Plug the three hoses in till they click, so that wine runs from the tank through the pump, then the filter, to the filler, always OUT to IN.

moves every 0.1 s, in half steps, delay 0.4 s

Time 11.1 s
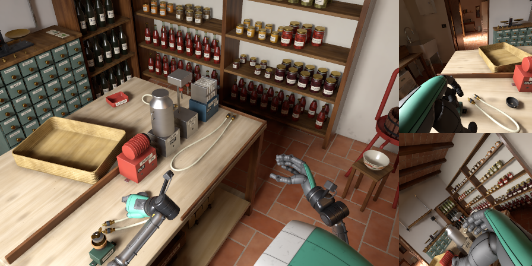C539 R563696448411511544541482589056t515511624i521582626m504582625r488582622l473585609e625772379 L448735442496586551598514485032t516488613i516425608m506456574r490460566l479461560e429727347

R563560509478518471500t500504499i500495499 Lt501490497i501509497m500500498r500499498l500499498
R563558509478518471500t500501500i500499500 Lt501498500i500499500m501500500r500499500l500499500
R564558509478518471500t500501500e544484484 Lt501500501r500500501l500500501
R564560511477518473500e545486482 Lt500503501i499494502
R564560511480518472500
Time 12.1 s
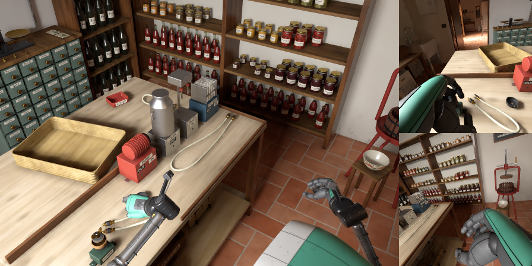C539 R599729453447566553563488577031t515524624i521569626m504570625r488571622l473573609e648767369 L448735442496586551598514485019t517477606i517429608m507456574r490460566l479461560e429727347

R533530505489510486500
R515514501
R504504500499502497500
hold
hold
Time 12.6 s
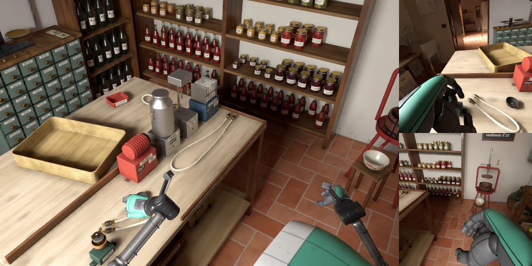C539 R612742455467582547569487571031t515524624i521569626m504570625r488571622l473573609e653764367 L448735442496586551598514486020t517477606i517429608m507456574r490460566l479461560e429727347

hold
B502497501
B508492504
B515485508
B522478512
B528471515
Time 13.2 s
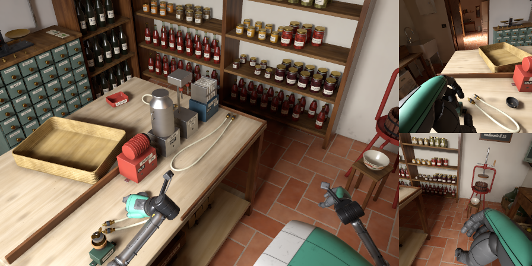C539 R615744455471584546571486569031t515524624i521569626m504570625r488571622l473573609e654764367 L448735442496586551598514486020t517477606i517429608m507456574r490460566l479461560e429727347

B534465518
B538461520
B542458522
B544456523
B545455524
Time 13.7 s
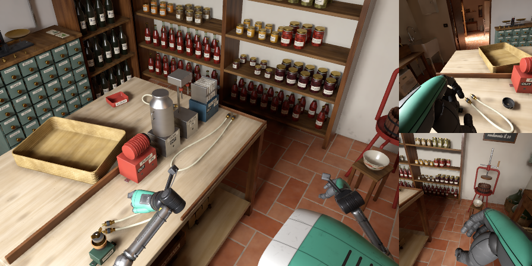C539 R618744468469584545568486572031t515524624i521569626m504570625r488571622l473573609e660764378 L452735448494586551598514489020t517477606i517429608m507456574r490460566l479461560e436727352

R499502502 B545456524
B544457524
B541459522
B537462520
B532467517
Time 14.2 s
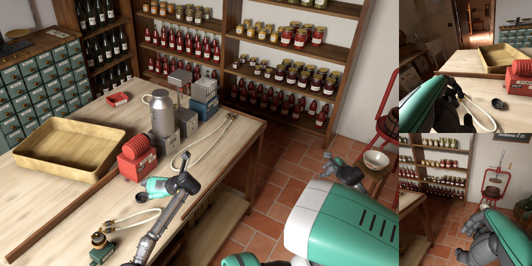C539 R625744496466584542562487577031t515524624i521569626m504570625r488571622l473573609e673764409 L461735464490586550599514497020t517477606i517429608m507456574r490460566l479461560e452727366

B527472514
B521479511
B514486508
B507493504
hold
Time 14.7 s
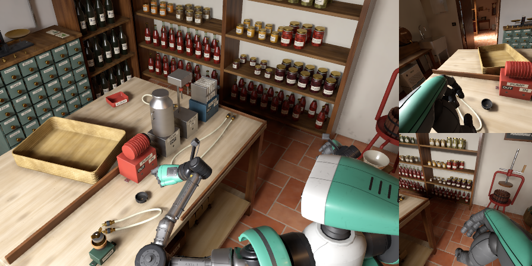C539 R630744522463584540557487581031t515524624i521569626m504570625r488571622l473573609e683764440 L468735478486586549599514504020t517477606i517429608m507456574r490460566l479461560e466727380

hold
B501499501
B502498501
B503496502
B504496502
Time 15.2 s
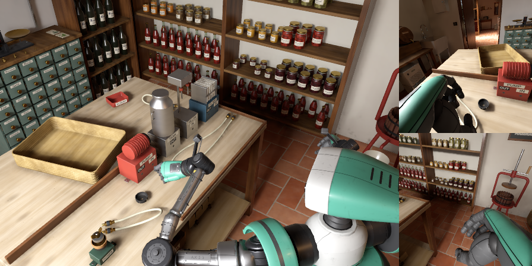C539 R630744529462584539555487582031t515524624i521569626m504570625r488571622l473573609e686764450 L469735482485586549599514506020t517477606i517429608m507456574r490460566l479461560e470727385

B505495502
B505495502
B505494503
B506494504
B506494504
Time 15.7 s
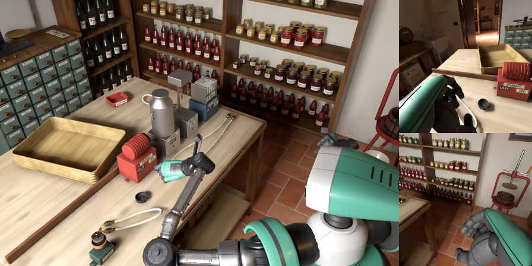C539 R630744531462584539555486583031t515524624i521569626m504570625r488571622l473573609e687764452 L470735483485586549599514506020t517477606i517429608m507456574r490460566l479461560e471727387

B507493503
B507493503
B508492504
B508492505
B508491505
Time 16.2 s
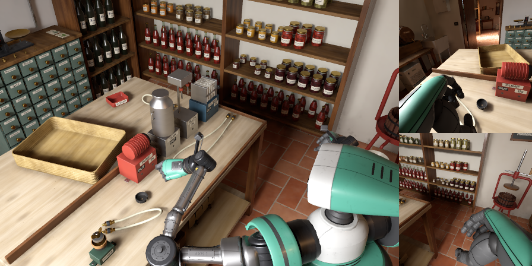C539 R630744535462584539554486583031t515524624i521569626m504570625r488571622l473573609e688764456 L470735485484586549599514507020t517477606i517429608m507456574r490460566l479461560e473727388

B508492504
B508492504
B508492504
B508491505
B508491504
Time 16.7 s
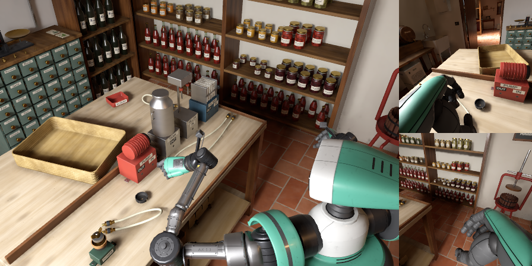C539 R631744540461584538553486584031t515524624i521569626m504570625r488571622l473573609e689764462 L471735488484586549599514509020t517477606i517429608m507456574r490460566l479461560e475727391

B508492504
B507492504
B507493504
B507493504
B507493503
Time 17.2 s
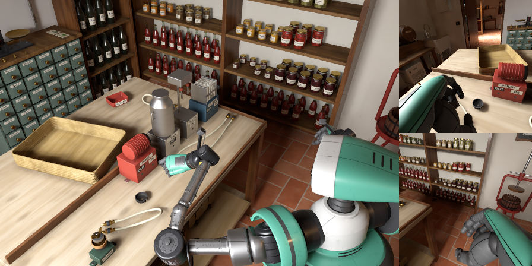C539 R631744546461584538552486585031t515524624i521569626m504570625r488571622l473573609e691764469 L473735491483586549599514510020t517477606i517429608m507456574r490460566l479461560e478727395

B506493504
B506494503
B505495503
B504496502
B503496502
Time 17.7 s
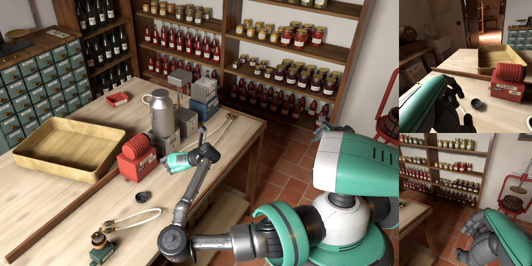C539 R632744551460584537550486585031t515524624i521569626m504570625r488571622l473573609e693764475 L474735494482586548598514511020t517477606i517429608m507456574r490460566l479461560e481727398

B503497502
B503497501
hold
B501499500
hold
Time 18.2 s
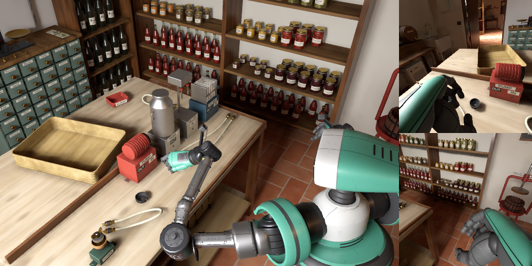C539 R632744553460584537550486586031t515524624i521569626m504570625r488571622l473573609e693764478 L474735496482586548598514512020t517477606i517429608m507456574r490460566l479461560e482727399

hold
hold
hold
hold
hold
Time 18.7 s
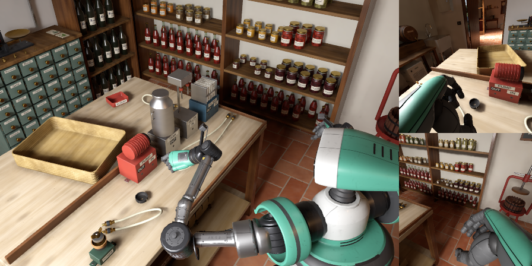C539 R632744554460584537550486586031t515524624i521569626m504570625r488571622l473573609e693764480 L474735496482586548598514512020t517477606i517429608m507456574r490460566l479461560e482727400

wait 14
B502500502
B505501504
B506501504
hold
hold
hold
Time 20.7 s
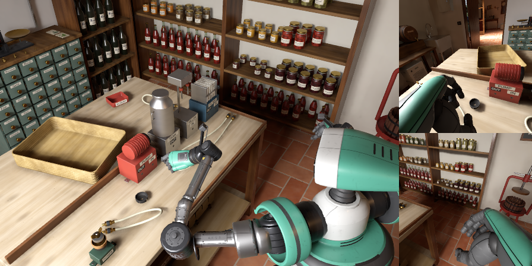C539 R631744555459584537549486586031t515524624i521569626m504570625r488571622l473573609e693764480 L474735496482586548598514513020t517477606i517429608m507456574r490460566l479461560e482727400

hold
hold
hold
hold
hold
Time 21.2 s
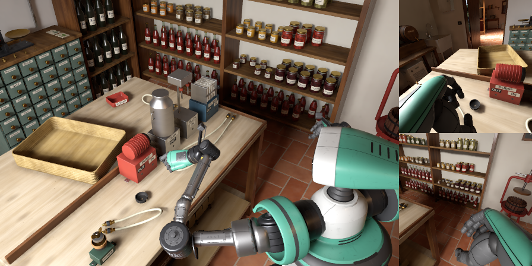C539 R630744556459584536549486586031t515524624i521569626m504570625r488571622l473573609e692764482 L473735496481586548598514513020t517477606i517429608m507456574r490460566l479461560e482727401

hold
hold
hold
hold
hold
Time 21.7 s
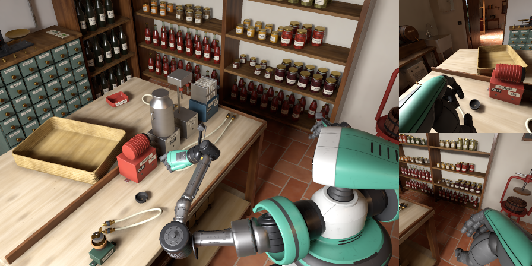C539 R630744556459584536549486586031t515524624i521569626m504570625r488571622l473573609e692764482 L473735497482586548598514513020t517477606i517429608m507456574r490460566l479461560e482727401

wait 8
R506504487492498498500
R511510474482496496500
R517514461474492494500
R518516455470490492500
R520520450468490493500e523478503
R520520450466490492500e543462503
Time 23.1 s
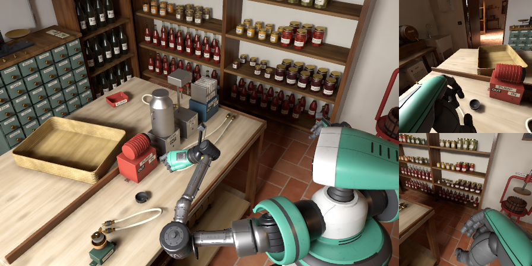C539 R630744555459585535548488587031t515524624i521570626m504570625r488571622l473573609e692764482 L473735497482586548598514513020t517477606i517429608m507456574r490460566l479461560e482727401

R522520451464490491500e552450503
R520520450464490491500e548450502
R520520450466490492500e546450496
R520520450466492492500e546450493
R519520452466492492500e539452493
